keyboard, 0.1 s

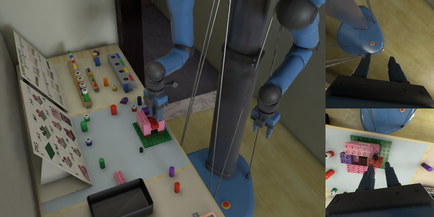R -27 926 993, 0 100 -1, 67 0 -74, 29. L 405 948 927, 12 98 15, 75 1 -66, 46. Base. Camera 1056, 0 67 75, 100 0 0

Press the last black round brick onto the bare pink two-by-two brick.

R> a9 f7 s15 q4 z3
